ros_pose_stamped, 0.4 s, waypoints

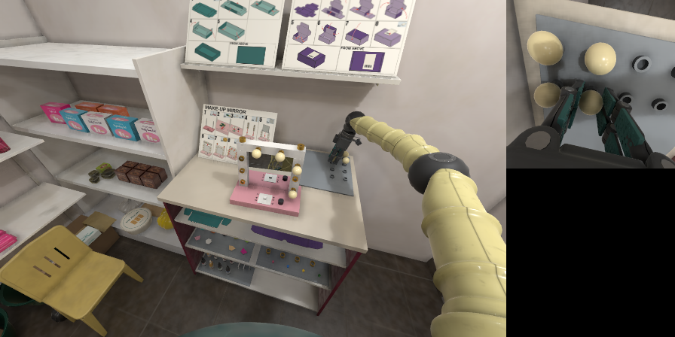R 1031 -390 43, 6 16 -98, -93 36 0, 32. Base. Camera 136 4 677, 78 4 -63, 5 -100 0
pose: {position: {x: 1.0313, y: -0.3896, z: 0.0433}, orientation: {x: -0.564, y: 0.821, z: 0.050, w: 0.073}}
gripper: {position: 0.0316}
base: {forward: 0.0000, left: 0.0000, turn_left: 0.000}

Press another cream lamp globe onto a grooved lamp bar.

pose: {position: {x: 1.0313, y: -0.3896, z: 0.0433}, orientation: {x: -0.565, y: 0.821, z: 0.050, w: 0.073}}
gripper: {position: 0.0004}
